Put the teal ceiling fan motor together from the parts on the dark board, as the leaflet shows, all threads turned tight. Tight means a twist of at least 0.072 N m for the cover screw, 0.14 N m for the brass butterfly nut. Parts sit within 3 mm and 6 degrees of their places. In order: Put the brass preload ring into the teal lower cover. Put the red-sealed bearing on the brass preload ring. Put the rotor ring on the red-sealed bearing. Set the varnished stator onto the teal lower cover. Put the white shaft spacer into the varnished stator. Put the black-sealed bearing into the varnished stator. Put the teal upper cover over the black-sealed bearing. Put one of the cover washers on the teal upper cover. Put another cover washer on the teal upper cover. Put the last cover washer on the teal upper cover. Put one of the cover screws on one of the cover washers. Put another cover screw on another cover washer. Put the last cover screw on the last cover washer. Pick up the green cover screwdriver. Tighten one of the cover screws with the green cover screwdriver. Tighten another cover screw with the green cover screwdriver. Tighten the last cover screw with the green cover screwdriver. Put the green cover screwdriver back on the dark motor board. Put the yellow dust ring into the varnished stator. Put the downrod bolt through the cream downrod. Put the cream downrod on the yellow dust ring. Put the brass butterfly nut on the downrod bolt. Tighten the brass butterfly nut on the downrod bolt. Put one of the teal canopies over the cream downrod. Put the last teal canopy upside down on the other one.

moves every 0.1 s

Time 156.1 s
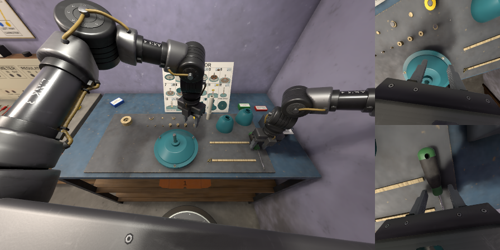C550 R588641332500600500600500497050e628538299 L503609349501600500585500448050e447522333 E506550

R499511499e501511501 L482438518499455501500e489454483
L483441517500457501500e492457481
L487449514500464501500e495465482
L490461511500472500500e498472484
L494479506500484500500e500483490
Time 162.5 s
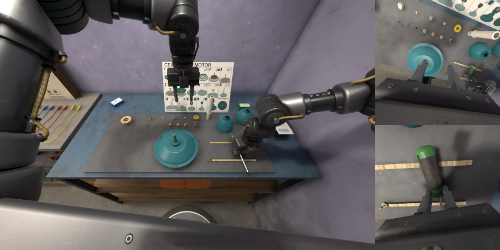C550 R563641325499600507598500518026e615540310 L496584357500600500600500509050e443501324 E506550

R500500500500500500500
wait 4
R500488500
R498475501501499501500
R486463505506493507500e512475488
R472460510511486515500e522482481
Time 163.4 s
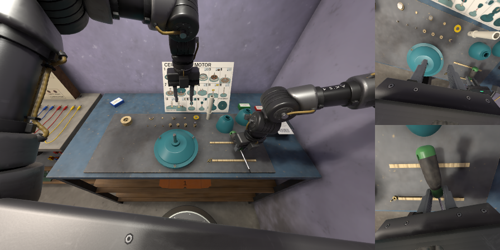C550 R561633326496599509598502521026e616535308 L496584357500600500600500509050e443501324 E506550

R459462514517478523500e532499475
R451467517520474528500e538519473
R448471518522472530500e538532473
R447470518523471531500e533539475
R447469517524471531500e523543481
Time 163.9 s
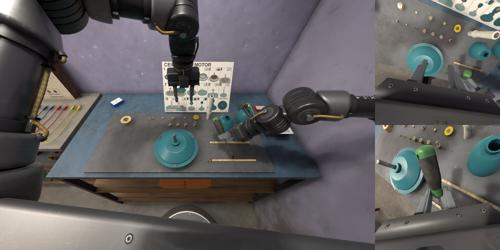C550 R536616334442577527569528567026e631542297 L496584357500600500600500509050e443501324 E506550

R448467516524471531500e513542489 Le500499500
R449467514523472531500e502540498
R451467513523472531500
R451468512523471531500
R453469511523472530500
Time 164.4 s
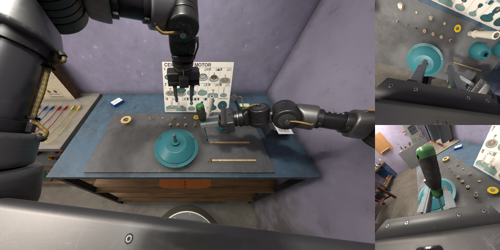C550 R512600341405530510515517597026e631560297 L496584357500600500600500509050e443501324 E506550

R460473509519476526500
R470479506515482520500
R483488503509490512500
R494496500503496505500
hold
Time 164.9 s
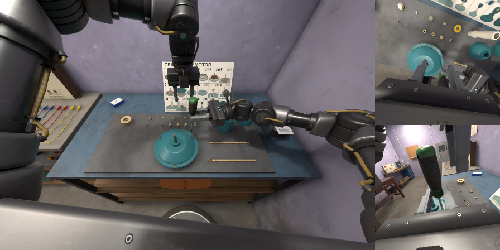C550 R502593343401506491491500600026e619570305 L496584357500600500600500509050e443501324 E506550

R500499499
R499500500500500500500
R499500500
hold
L506500496
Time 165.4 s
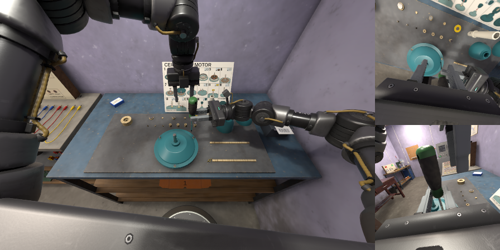C550 R502593343401506491491500600026e619570305 L496584357500600500600500509050e443501324 E506550

L516500490
L521500483
L520500477
L514500474
L508500472
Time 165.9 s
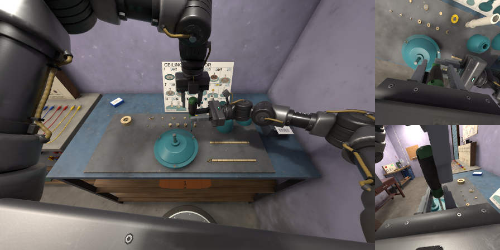C550 R502593343401506491491500600026e619570305 L504584347500600500600500509050e447501323 E506550

L503499478
L501499488
hold
hold
hold
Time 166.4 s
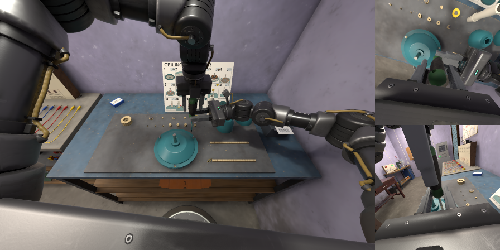C550 R502593343401506491491500600026e619570305 L504584343500600500600500509050e446500323 E506550

L499500500500500500460
L499500500500500500460
L500500500500500500460
L500500500500500500460
hold
hold
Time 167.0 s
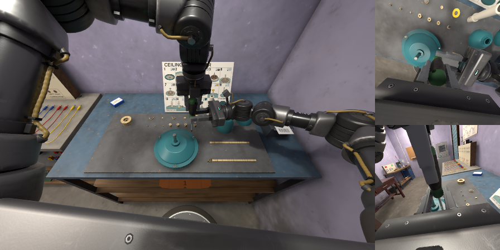C550 R502593343401506491491500600026e619570305 L504584343500600500600500509033e446500323 E506550

hold
hold
L500500500500500500511
hold
hold
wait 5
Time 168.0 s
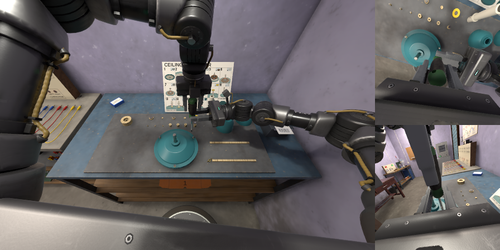C550 R502593343401506491491500600026e619570305 L504584343500600500600500509044e446500323 E506550

L500500499500517500500
L500500499500533500500
L500499499500543500500
L500499500500544500500e503490493
L500500500500544500500
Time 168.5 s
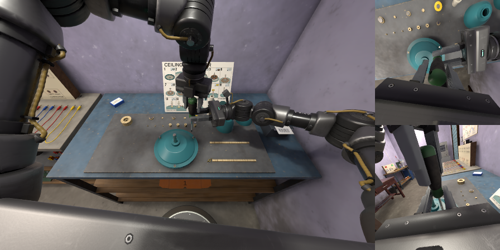C550 R502593343401506491491500600026e619570305 L504584343500600500589500454044e447498321 E506550

L500500500500541500500
L499500500500528500500
L500499500500513500500
hold
L500500500
hold
L499500500500500500460
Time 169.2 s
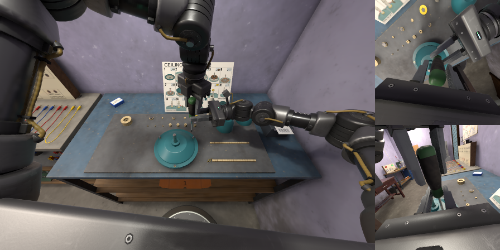C550 R502593343401506491491500600026e619570305 L504584343500600500569500428044e448495319 E506550

L499500500500500500460
L500500500500500500460
L500500500500500500466
hold
hold
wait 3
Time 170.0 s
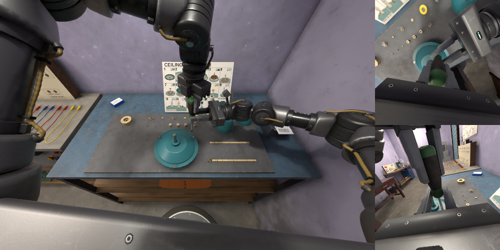C550 R502593343401506492492500600026e619570305 L504584343500600500569500428029e448495319 E506550

hold
R500499499500500500524
hold
hold
L500500500
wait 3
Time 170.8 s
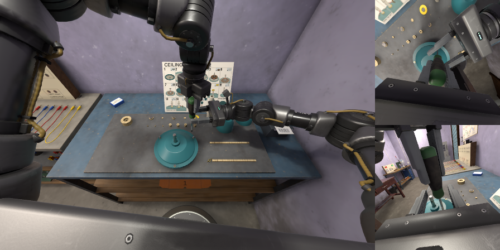C550 R502593343401506491491500600050e619570305 L504584343500600500569500428029e448496320 E506550

hold
R510500501 L501500500500488500500
R523499502 L502501500500475500500
R538498504 L503503500500459500500
R545497504 L504503500500448500500e500510507
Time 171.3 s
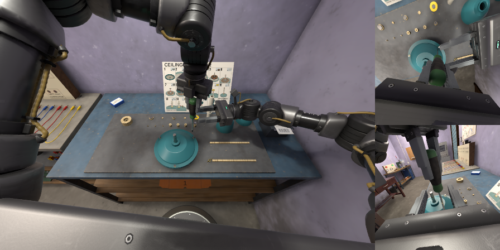C550 R512593344401506492492500600050e624569302 L505585343500600500591500459029e448498321 E506550

R542497504 L504504500500441500500e501512508
R533497502 L504504500500437500500e502513508
R518498501 L504505500500436500500e503508504
L504505500500435500500e504506503
R500500500 L504504500500436500500e505501500
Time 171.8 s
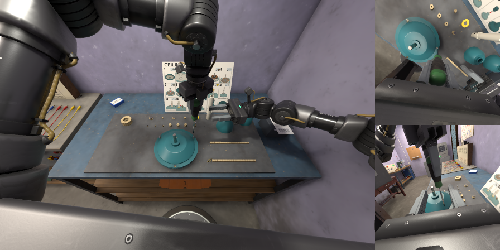C550 R523592344401506492492500600050e631567296 L507587343500600500581500558029e449502324 E506550

L504504500500436500500e504505502
L504504500500437500500e505501500
L504505500500441500500e505504502
L503506500500453500500
L502507500500467500500
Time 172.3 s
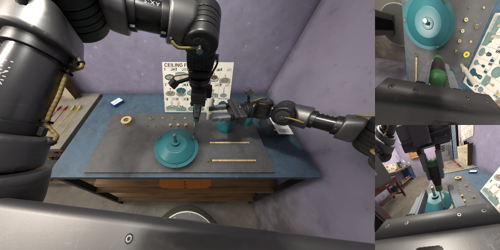C550 R523592345401506492492500600050e631567296 L509590343500600500502500600029e451504325 E506550

L501505500500482500500
hold
L500500499
hold
hold
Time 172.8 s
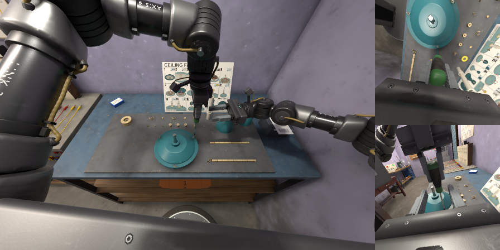C550 R523592344401506492492500600050e631567296 L509591343500600500491500600029e451506326 E506550

hold
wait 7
L497505499
L494510498
L494512498
L497509500
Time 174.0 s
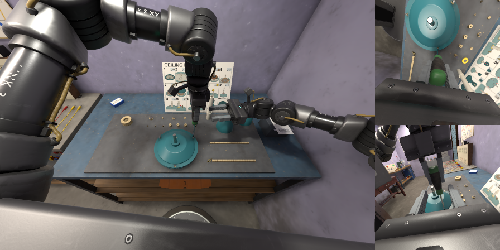C550 R523592344401506492492500600050e631567296 L508595343500600500492500600029e450508327 E506550

L499505500
hold
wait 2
L500501500
hold
hold
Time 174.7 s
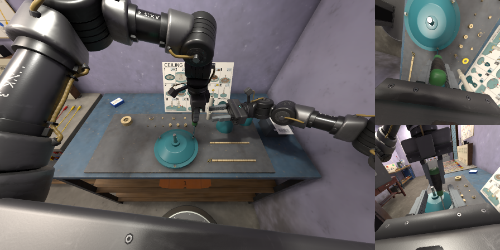C550 R523592344401506492492500600050e631567296 L508596343500600500492500600029e450509328 E506550

hold
hold
L499502499500524500500
L499503498500549500500e503491495
L499504498500565500500
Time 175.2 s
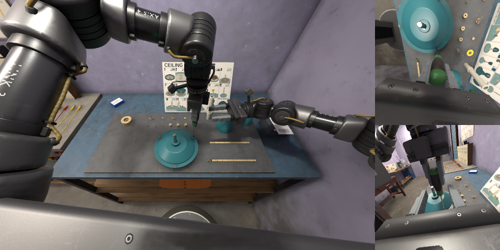C550 R523592345401506492492500600050e631567297 L508596343501600501530499595029e450508327 E506550

L499504498500567501500
L499504498500568501500e506488491
L499504499500567501500e506487490
L498504499500567501500e506487491
L498504499499563501500e505489492
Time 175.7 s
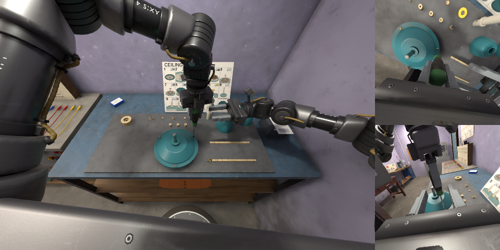C550 R523592345401506492492500600050e631567297 L507596342500600501599500515029e452501323 E506550

L498503500499543500500
L499503500499520500500
hold
hold
hold
L499503499500524501500
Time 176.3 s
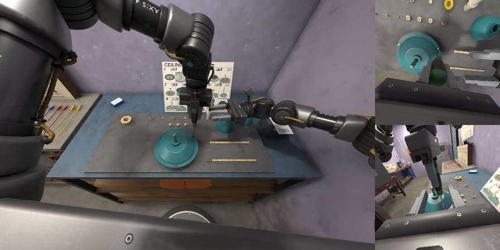C550 R523592345401506492491500600050e631567297 L507595342500600500599500488029e452499321 E506550

L499503500500547501500
L498503500500562500500
L498503500500564500500e508489490
L499503501500564500500
L499503501500563501500e507496496
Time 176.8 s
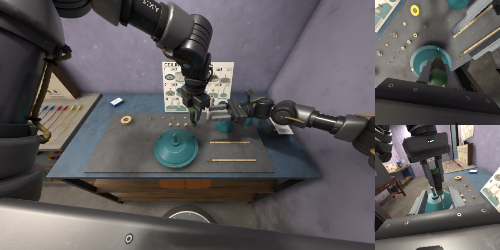C550 R523592345401506492492500600050e631567297 L506596343501600501552500415029e455494317 E506550

L500503501500564501500e503501500
L500503501499564501500e502503501
L500503502499564500500e501504502
L500503501499564500500e502502501
L500503501500564500500e501503503
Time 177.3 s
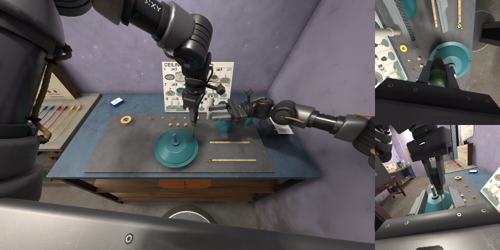C550 R523592344401506492492500600050e631567296 L506595343500600500452500413029e455494317 E506550

L501503500500560500500
L500503500499540500500
L500503500499519501500
hold
hold
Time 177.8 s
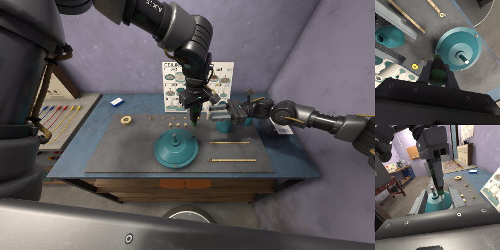C550 R523592345401506492492500600050e631567296 L506596344500600500412500452029e456493316 E506550

hold
L499498499500499500500
L500495500500493500500
L500494500499473500500
L499496499499452500500
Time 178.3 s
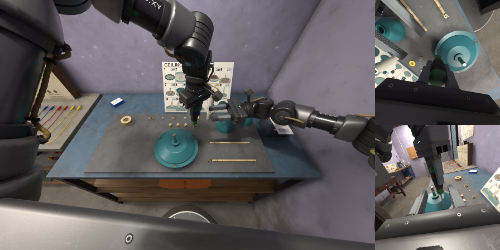C550 R523592344401506492492500600050e631567296 L506594343500600500425500434029e455493316 E506550

L499499498500440500500
L499500498500437500500
L499500498500436500500
L500499498500435500500
L501499498500435500500
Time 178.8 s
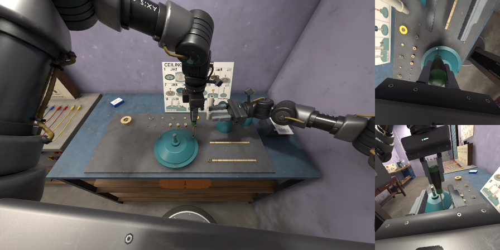C550 R523592344401506492492500600050e631567296 L506594343500600500510500400029e451499321 E506550

L501500498500435500500e497510507
L501500499500436500500
L502500499500436500500
L502500499500436500500
L502500499500436500500
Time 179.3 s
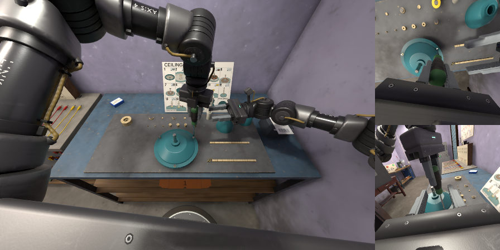C550 R523592344401506492492500600050e631567296 L507594342500600500596500472029e449505325 E506550

L501500499500436500500e500510505
L501499500500436500500e502502501
L501500500499435500500
L502499501500435500500e503499499
L501500501500436500500e503501500
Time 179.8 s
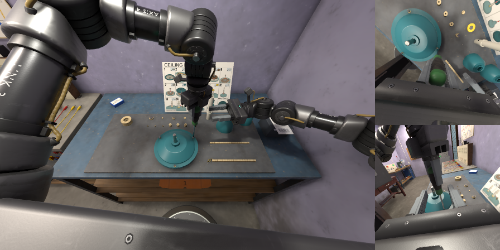C550 R523592344401506492492500600050e631567296 L508594342500600500570500571029e449508327 E506550

L501499502500436500500e503496497
L500500501500436500500e501501500
L500500502500435500500e502498499
L500501502500435500500e500502501
L500502502500439500500
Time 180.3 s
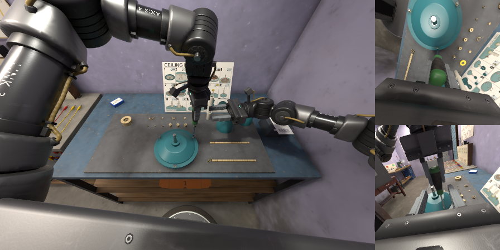C550 R523592344401506492492500600050e631567296 L508594343500600500471500596029e450507327 E506550

L499505500500459500500
L500505500500486500500
L500504499500520500500
L500502499500547500500
L500502498500562500500
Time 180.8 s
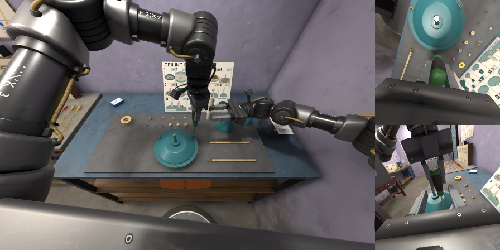C550 R523592345401506492492500600050e631567297 L508596343500600500484500599029e450509328 E506550

L500502498500565500500
L500502498500566500500
L500502498500566500500e504487492
L499502498500567500500
L499502498500566500500
